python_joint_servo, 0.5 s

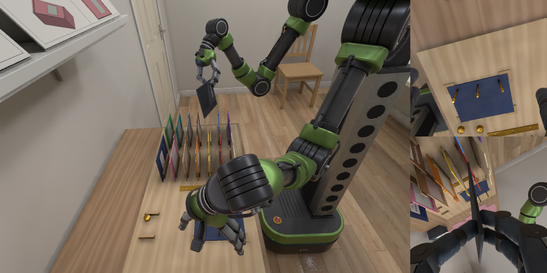R joints -10 24 126 23 -109 -118, 509 8 1105, -10 76 -65, -92 17 35, 0, tips 0 -7 144, 12 7 146, -12 7 146. L joints 44 31 95 37 -103 132, 527 558 963, 0 -2 -100, 94 -35 0, 126, tips 0 75 145, 12 -74 147, -12 -74 147. Torso joints 583. Base. Camera 505 800 1452, 4 -79 -62, -100 0 -7
right.servo_j([-0.181, 0.416, 2.205, 0.400, -1.905, -2.066])
right.gripper.move(0.000)
right.move_thumb(0.000, -0.007, 0.144)
right.move_index(0.012, 0.007, 0.146)
right.move_middle(-0.012, 0.007, 0.146)
left.servo_j([0.768, 0.535, 1.652, 0.649, -1.793, 2.301])
left.gripper.move(0.126)
left.move_thumb(0.000, 0.075, 0.145)
left.move_index(0.012, -0.074, 0.147)
left.move_middle(-0.012, -0.074, 0.147)
torso.move(0.583)
base.move(0.000, 0.000, 0.000)

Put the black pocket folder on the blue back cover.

right.servo_j([-0.560, 0.307, 2.204, 0.197, -1.728, -1.284])
right.move_thumb(0.000, 0.011, 0.134)
right.move_index(0.012, -0.007, 0.138)
right.move_middle(-0.012, -0.009, 0.138)
